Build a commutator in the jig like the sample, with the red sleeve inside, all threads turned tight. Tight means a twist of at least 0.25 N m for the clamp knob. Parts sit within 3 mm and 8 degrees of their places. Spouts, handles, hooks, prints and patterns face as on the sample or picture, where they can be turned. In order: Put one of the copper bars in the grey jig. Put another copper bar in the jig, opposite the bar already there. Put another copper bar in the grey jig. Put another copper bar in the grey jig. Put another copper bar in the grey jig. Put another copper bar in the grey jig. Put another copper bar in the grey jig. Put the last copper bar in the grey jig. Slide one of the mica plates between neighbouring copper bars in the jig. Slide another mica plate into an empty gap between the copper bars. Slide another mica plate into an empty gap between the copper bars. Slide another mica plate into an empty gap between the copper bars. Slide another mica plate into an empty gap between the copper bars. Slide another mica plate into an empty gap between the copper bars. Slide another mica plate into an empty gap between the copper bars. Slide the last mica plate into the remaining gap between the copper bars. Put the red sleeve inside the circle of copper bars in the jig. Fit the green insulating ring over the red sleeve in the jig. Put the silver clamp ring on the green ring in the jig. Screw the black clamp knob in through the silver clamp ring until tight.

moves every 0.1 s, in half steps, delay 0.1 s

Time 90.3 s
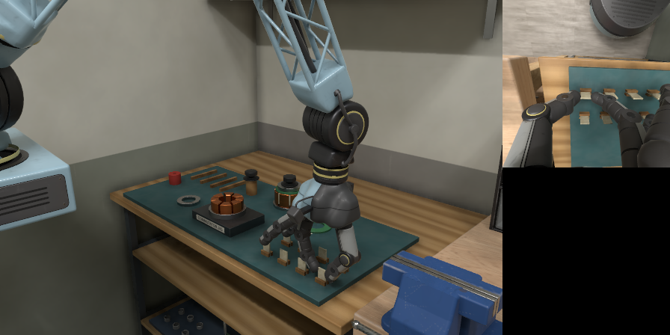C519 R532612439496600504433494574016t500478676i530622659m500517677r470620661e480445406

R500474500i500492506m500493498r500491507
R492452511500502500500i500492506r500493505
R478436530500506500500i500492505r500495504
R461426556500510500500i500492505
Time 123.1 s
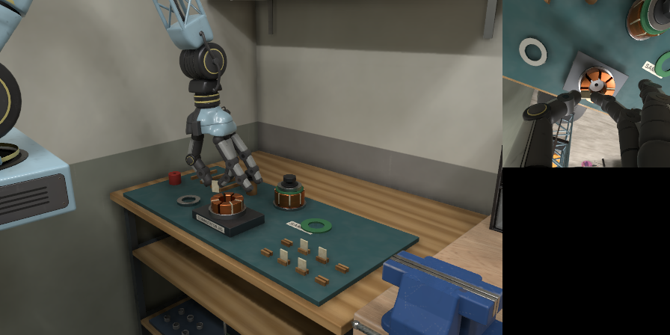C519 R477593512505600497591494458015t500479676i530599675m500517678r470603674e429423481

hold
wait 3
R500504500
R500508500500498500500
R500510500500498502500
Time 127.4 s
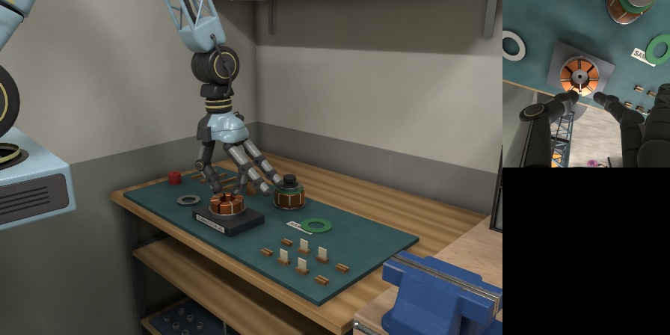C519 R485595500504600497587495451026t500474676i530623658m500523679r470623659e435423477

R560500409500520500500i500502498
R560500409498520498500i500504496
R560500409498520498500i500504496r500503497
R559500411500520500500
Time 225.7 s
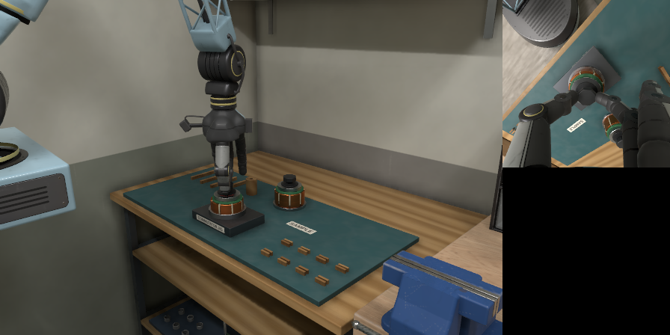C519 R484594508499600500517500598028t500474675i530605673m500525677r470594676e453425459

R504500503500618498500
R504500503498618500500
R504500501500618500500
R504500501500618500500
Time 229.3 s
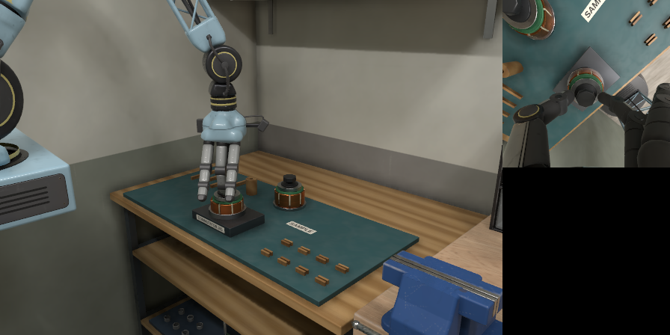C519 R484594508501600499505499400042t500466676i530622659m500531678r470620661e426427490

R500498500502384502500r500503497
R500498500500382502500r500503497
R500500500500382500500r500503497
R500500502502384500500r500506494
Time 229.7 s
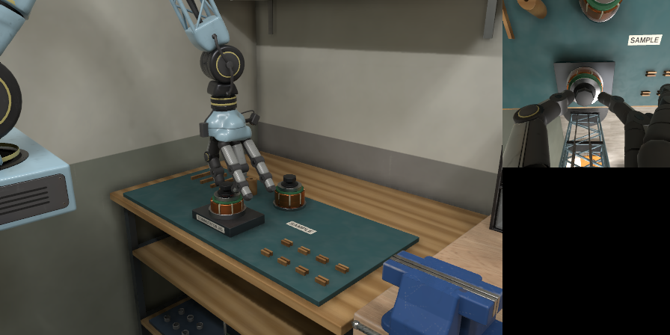C519 R484594509501600499570499429042t500466676i530624657m500531678r470618663e432425483

R500500500502384502500
R500500500500384502500
R500500500500382500500
R500498500502382500500
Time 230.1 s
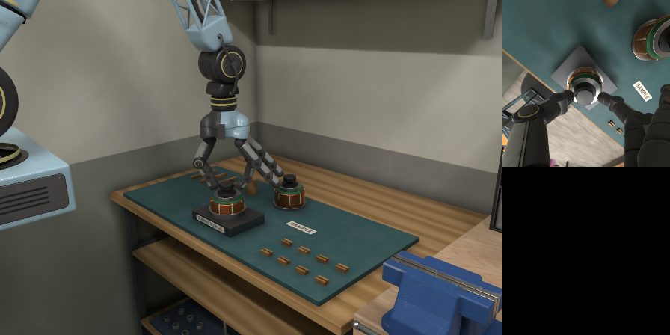C519 R484594509500600500600500503042t500466676i530625657m500531678r470619662e439424475

R500498500502384502500
R500500500500384502500
R500502500500384500500
R500500500500384500500
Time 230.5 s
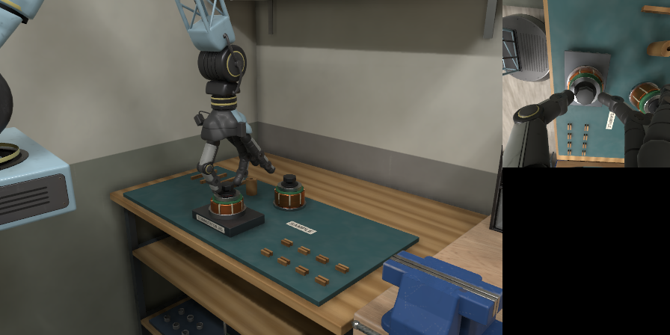C519 R484594509500600500564500577042t500466676i530625657m500531678r470619662e446424467

R500500498500384500500r500503497
R500500500500382502500
R498500500500382502500r500503497
R500500500502386500500r500503497e542512451
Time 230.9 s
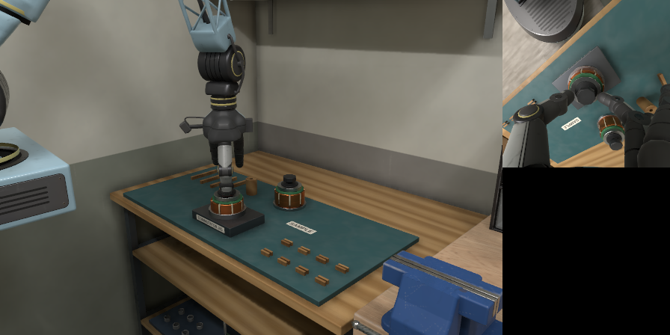C519 R484594509500600499476501597042t500466676i530625657m500531678r470617664e455426457

R500500500502388500500
R500500500500388500500r500505496
R500500500500388500500
R498500500500390500500
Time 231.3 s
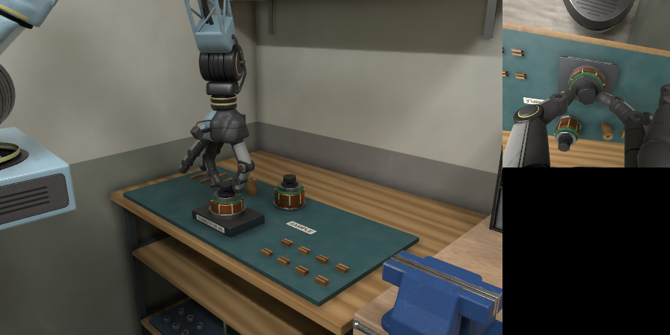C519 R484594509500600500419501559042t500466676i530625657m500531678r470617664e461428450

R500500500502394500500r500505496
R500500498502402500500r500504496
R500500500500416500500
R500500500500440500500r500504496
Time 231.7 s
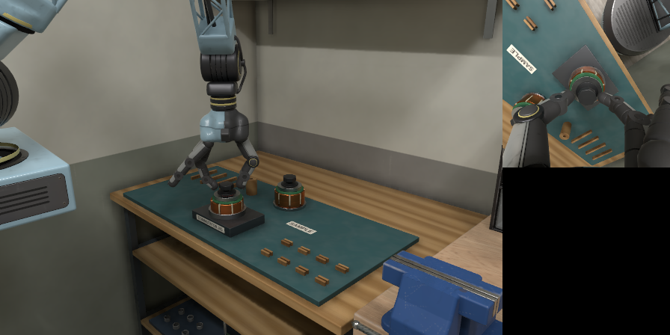C519 R484594509500600500401500490042t500466676i530625657m500531678r470621660e468432442

R500500502500472500500r500503497
hold
hold
Rr500503497
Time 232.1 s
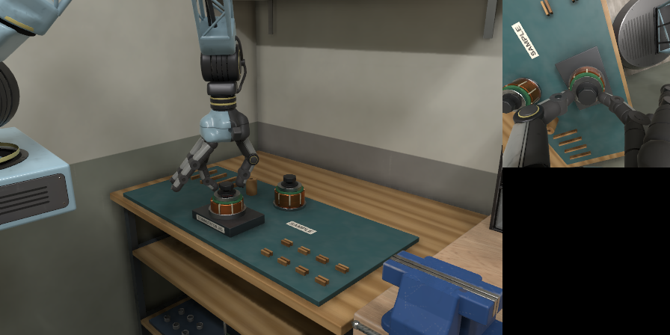C519 R484594509500600500404500471042t500466676i530625657m500531678r470620661e471434439

R500500498t500501500m500498500r500505496
R500500498500500500500t500505500m500495500
hold
R500500500m500495500
Rt500504500m500500499
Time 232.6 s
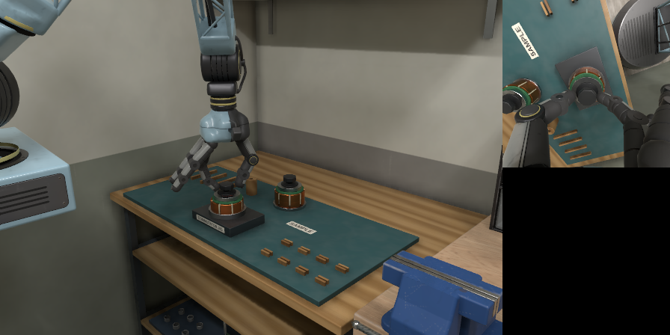C519 R484594508500600500404500471035t500470676i530625657m500528678r470623659e471434439

Rt500504500m500501500
Rt500504500m500501500
Rt500499500m500499500
Rt500509497i500497503m500484495r500499500
Rt500518493i500493506m500470488r500496503
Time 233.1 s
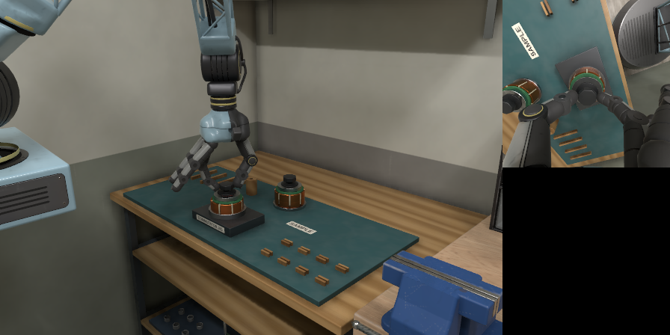C519 R484594509500600500404500471032t500473676i530624657m500528678r470622659e471434439

R500500500500504500500t500526489i500493506m500461482r500493506
R500500500500528500500i500492506r500493505
R500498500500556500500i500492506m500462483r500495504
R500498502500582500500i500492506r500495503
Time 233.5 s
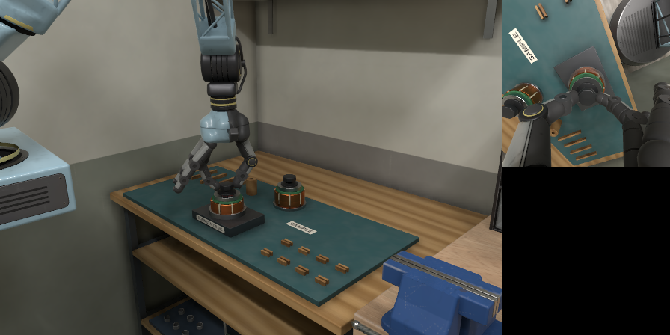C519 R484594508500600500401500483028t500475675i530616664m500526677r470613667e470433440

R500498502500598500500i500492505r500494504
R500498502500608500500i500492505
R500500502500610500500i500492505r500494504
R502500502498612500500t500525490i500492505
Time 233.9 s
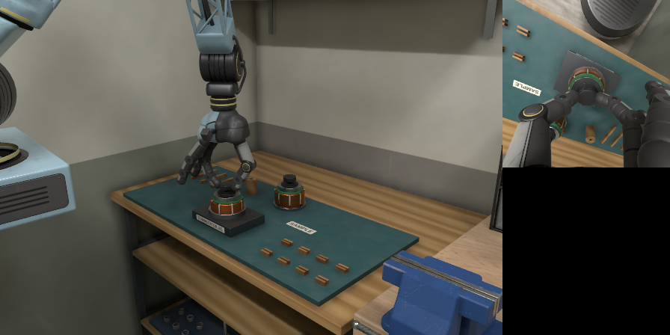C519 R484594508500600500414500550028t500475675i530607670m500526677r470607671e463429447

R502498502498612500500i500492504
R502500502500614500500
R504500503500616498500r500500499e467490536
R504500503498618500500i500496502r500501499
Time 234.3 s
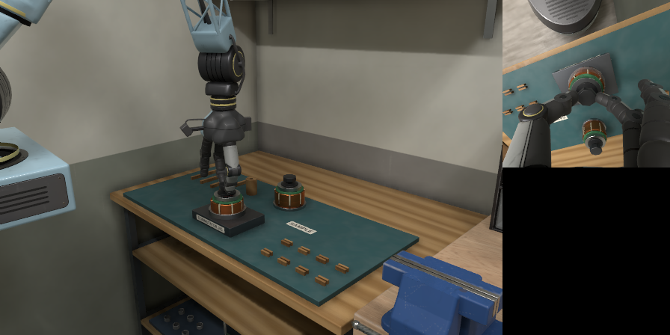C519 R484594508500600500476500597028t500475675i530598675m500526677r470603673e456426456

R504500503498618500500r500499500
R506500503500618500500i500497501r500496502
R506500501500618498500
R506500501498618498500
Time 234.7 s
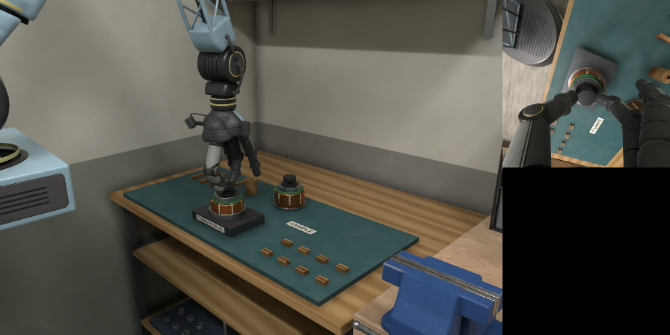C519 R484594509499600500564500577028t500474675i530594676m500525677r470600674e448425465

R506500501498618500500m500464483r500497501
R506500499500618500500
R506500499500616498500r500497501
R506500499498616498500m500464484r500497501
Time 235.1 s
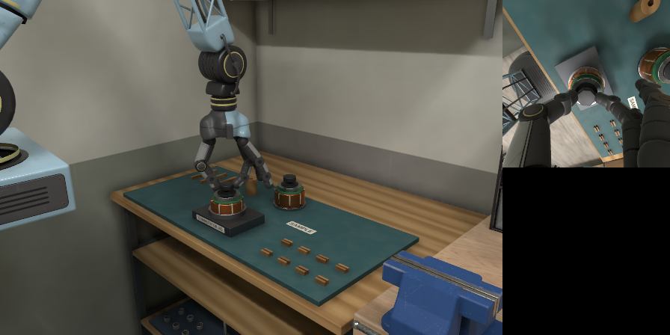C519 R484594509499600500600501505028t500474675i530594676m500525677r470597675e441424473

R507500497498618498500
R505500497498618500500
R505500497500618500500
R505502497498618498500
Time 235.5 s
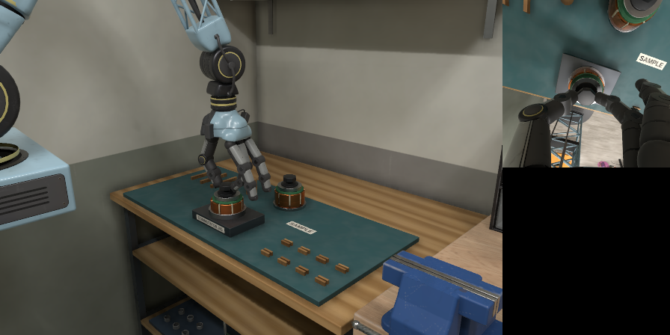C519 R484594509499600500571501429028t500474675i530594676m500524677r470595676e434425481

R505500497498618498500
R505500497498618500500
R505502497500616500500
R503500496498604498500
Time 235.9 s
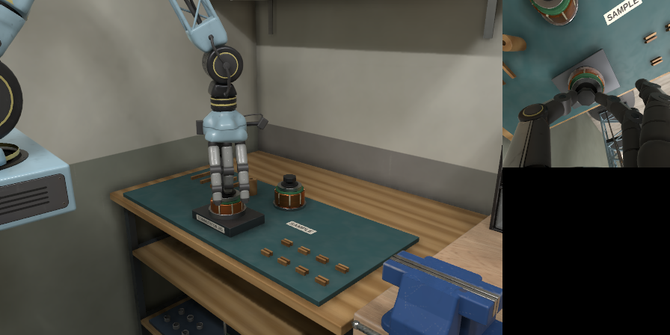C519 R484594509499600501506501400028t500474675i530594676m500525677r470595676e428426488

R503500496498586498500e471512533
R502500498498560500500
R503500496500530500500
hold
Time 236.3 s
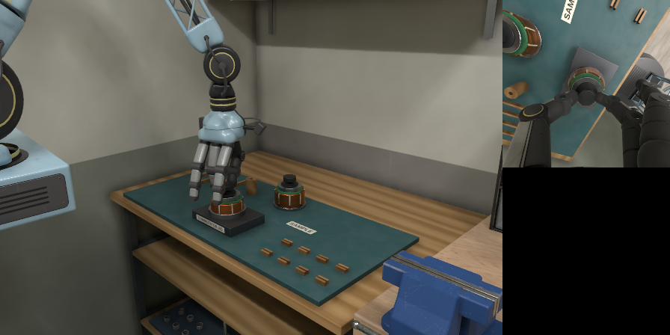C519 R484594509500600501452500412028t500474675i530594676m500525678r470595676e422429495

hold
Rt500520492m500472488
Rt500507498m500490497
Rt500499500m500500501
Rm500501500
Rt500499500
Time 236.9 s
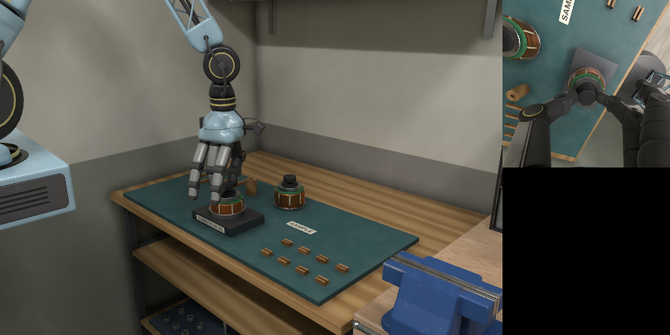C519 R484594509500600501452501412032t500472676i530594676m500527679r470595676e422428495

Rm500500499
R500502498t500497500m500502500
Rt500494500i500510495m500505500r500510495
Rt500493500i500517491r500519489
Rt500496500i500517491m500503500r500520488
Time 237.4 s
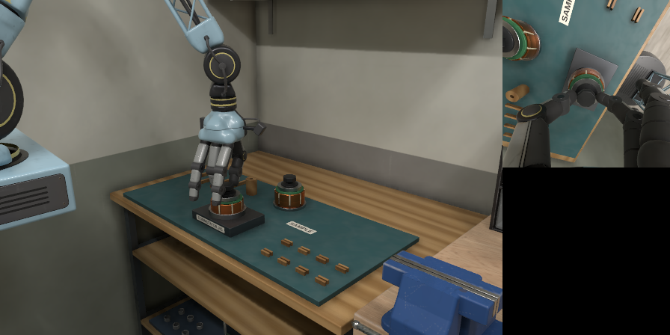C519 R484594508500600501452501412038t500469676i530599674m500530678r470599674e422429495

R500500500500496500500i500516490r500519487
R500500500500472500500i500514489r500513491
R500500500500444500500i500511491r500508494
R500500500500416502500i500508494r500504496
